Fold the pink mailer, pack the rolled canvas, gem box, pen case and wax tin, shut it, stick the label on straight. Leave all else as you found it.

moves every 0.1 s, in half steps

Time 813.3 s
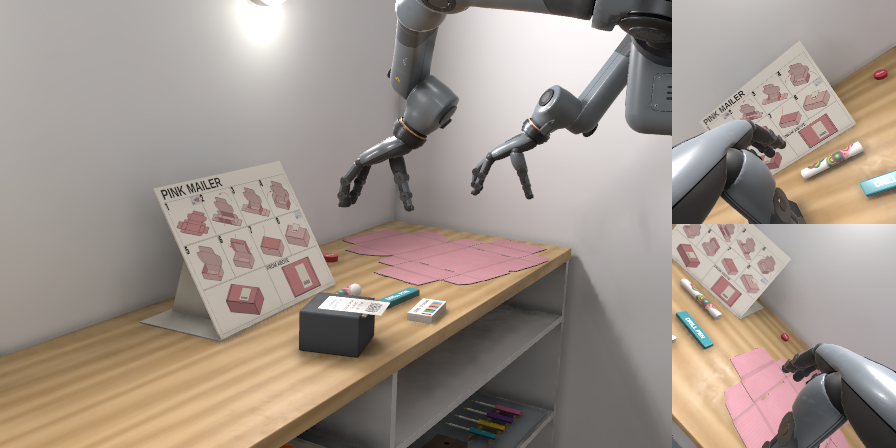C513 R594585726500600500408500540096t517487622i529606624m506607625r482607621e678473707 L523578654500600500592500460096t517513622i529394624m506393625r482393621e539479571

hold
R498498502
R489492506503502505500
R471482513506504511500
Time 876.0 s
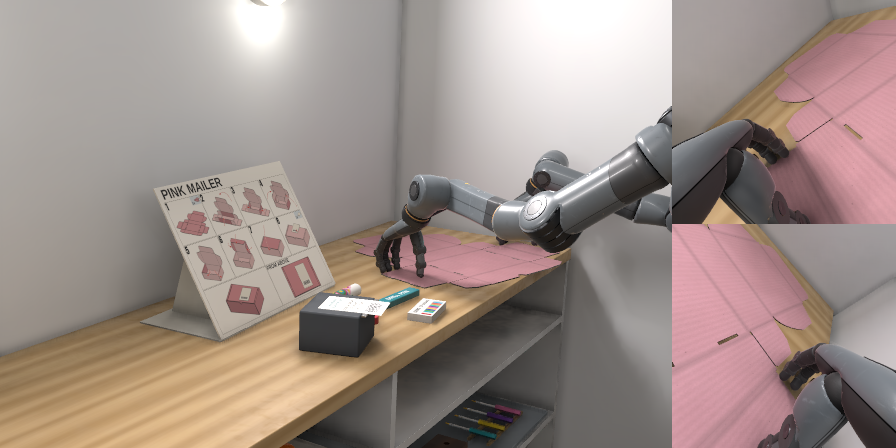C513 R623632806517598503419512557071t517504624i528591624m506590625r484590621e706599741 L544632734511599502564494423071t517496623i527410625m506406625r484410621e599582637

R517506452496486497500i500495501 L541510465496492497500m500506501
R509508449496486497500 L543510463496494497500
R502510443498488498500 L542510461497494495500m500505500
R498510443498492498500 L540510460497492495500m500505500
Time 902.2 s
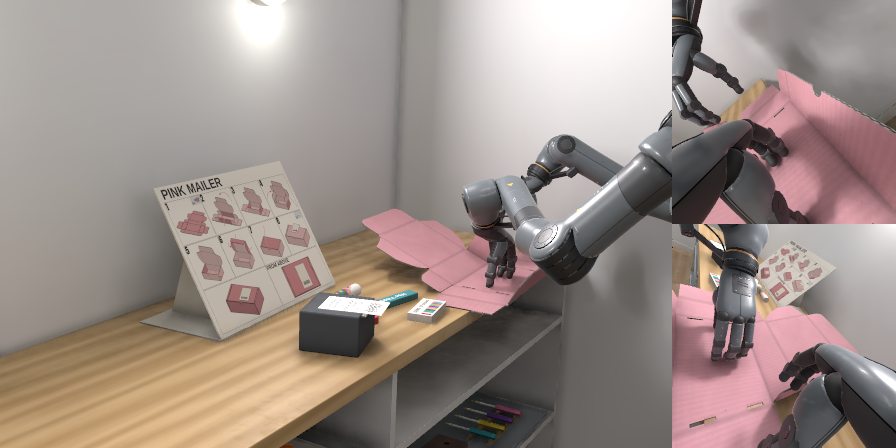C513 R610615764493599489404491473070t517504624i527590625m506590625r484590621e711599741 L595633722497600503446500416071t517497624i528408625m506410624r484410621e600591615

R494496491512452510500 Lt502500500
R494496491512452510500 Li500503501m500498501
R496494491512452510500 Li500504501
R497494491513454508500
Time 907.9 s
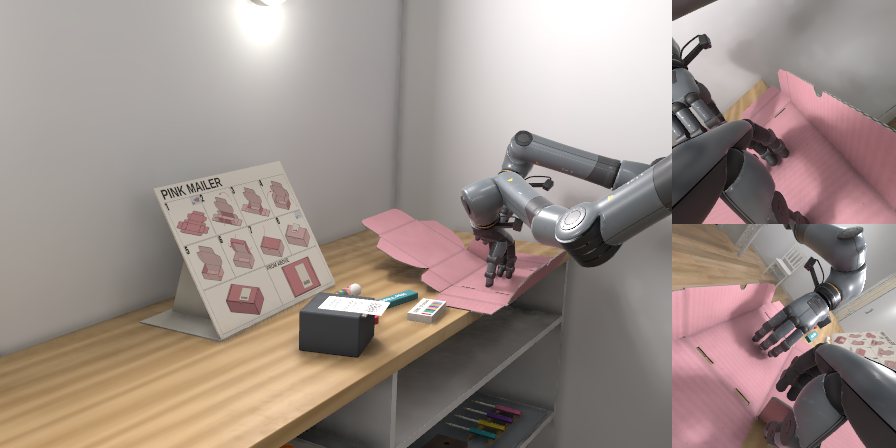C513 R598621763477597501458491410034t517522624i526572624m506571625r485571621e692581744 L595633722497600503446501416070t516497624i527410625m506410625r484410621e612584619

Rt500504500i500496500m500495500r501494500 Li500500499
Rt500504500i500496500m500495500r501494500
Rt500504500i500496500m500495500r501494500
Rt500504500i500496500m500495500r501494499
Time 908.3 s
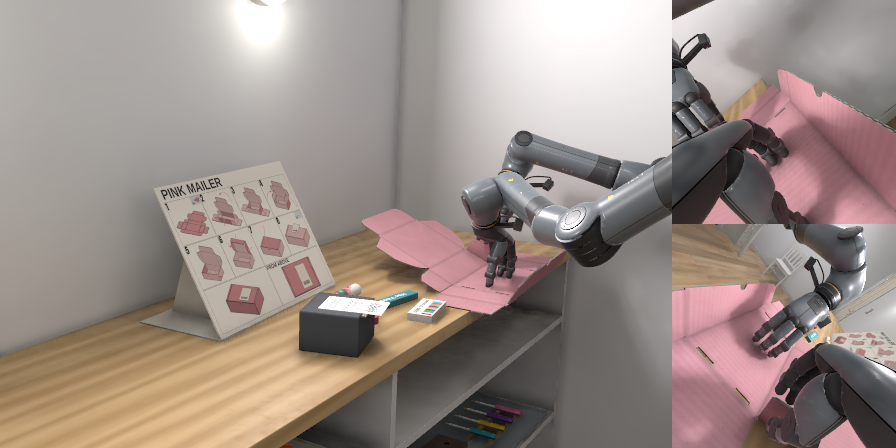C513 R598621763477597501458491410024t517526624i525567624m506566625r486564621e692581744 L595633722497600503446501416071t516498624i527410624m506410624r484410621e612584619

Rt500504500i500496500m500495500r501494499 Lt501499500
Rt500504500i500496500m500495500r501494500
Rt500505500i500496500m500495500 Li500500501
Rt500505500i500496500m500495500r500495500
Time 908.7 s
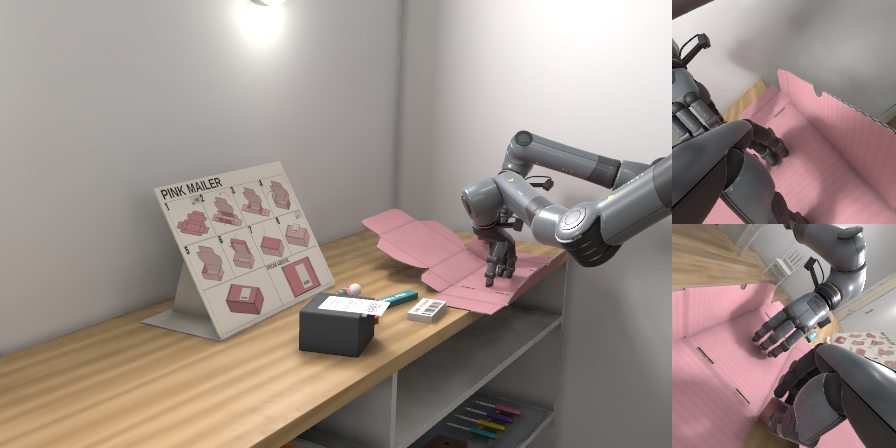C513 R598621763477597501458491410014t517531624i525563624m506560625r486558621e692581744 L595633722496600503446501416071t516497623i528410624m506410624r484410621e612584619

Rt500505500i500496500m500495500r501494500
Rt500505500i500496500m500495500 Lt501499500
Rt500505500i500496500m500495500
Rt500505500i500496500m500496500 Lt501499500
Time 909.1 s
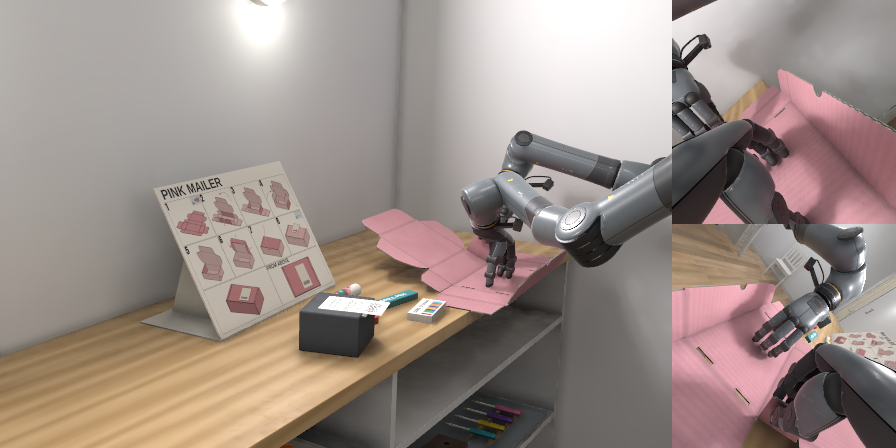C513 R598621763477597501458491410004t517536624i525558624m506554625r487552621e692581744 L595633722497600503446501416071t516497623i527410625m506410625r484410621e612584619

Rt500501500i500496500 Lt501498500
Ri500495500m500499499
Rt500500499i500495500
Rt501510497i500498499m500497499r500498499 Lt501498501
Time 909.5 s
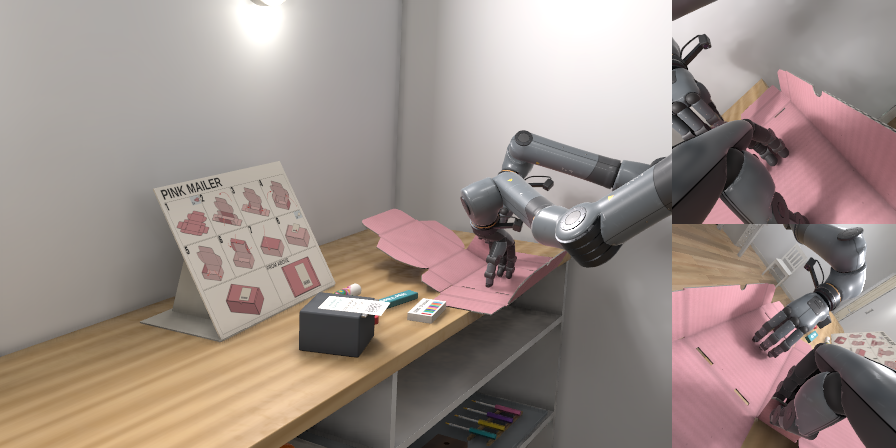C513 R598621763477597501458491410001t517536624i524553625m506553625r487552621e692581744 L595633722497600503446501416071t516497623i528410625m506410625r484410621e612584619

R500504502t501517494i500496497m500495498r500497499
Rt502522492i499493496m500494497
Rt502520493r500497499
R498502502m500493497r500496498 Lt502498500
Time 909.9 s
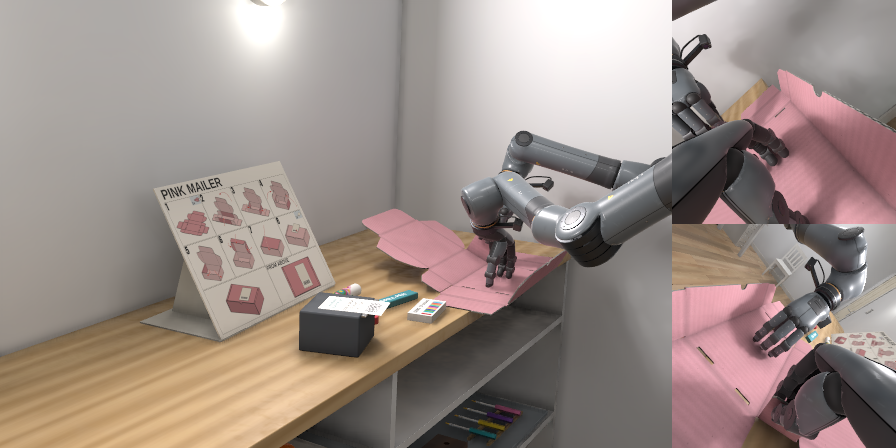C513 R598621763477597501458491410000t517539623i524554624m506553625r487552621e692581744 L595633722497600503446501416070t516497624i528410625m506410625r484410621e612584619

hold
hold
Rt503518493
R502504498500502498500 L498516498
R512506492500504498500 L498518498
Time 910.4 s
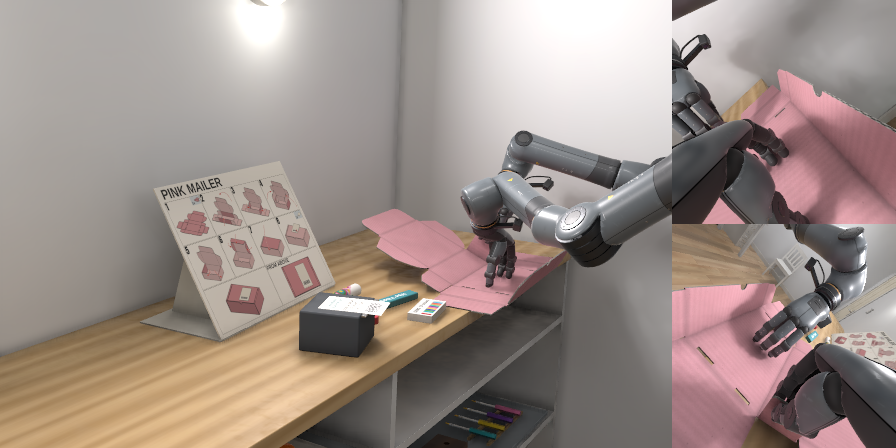C513 R598621763478597502458492410000t517539624i524554624m506553625r487552621e693581744 L595633722497600503445501416071t517497623i528410625m506410625r484410621e612584619

R519508487500506500500 L498520498
R521512485498510500500
R519514485500514502500 Li500501499
R515518482501522504500 Lt502498501i500502499
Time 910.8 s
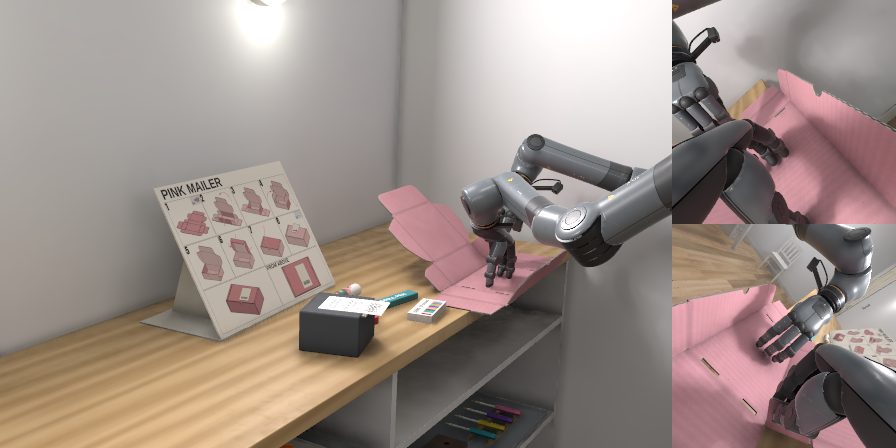C513 R602622760476597504452492412000t516538624i524553624m506553625r487553621e700586742 L595633722497600503445501416071t517497623i528410625m506410625r484410621e612584619

R514522480503526505500
R512524478503528505500 L498520498
R510528479503528505500
R507530483503528505500 Li500500501
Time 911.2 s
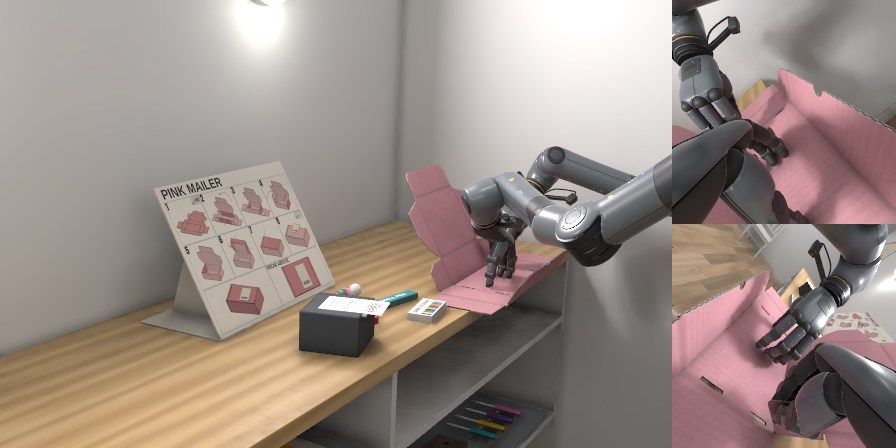C513 R604625756473596511439492421000t515538624i524552623m506553625r487554622e711594737 L595633722496600503445500416070t517497624i527411624m506410624r484410621e612584619

R505530485505528505500t506519493i500495498
R502532486505528505500 Lt502497500
R501532492504524503500
R500532498
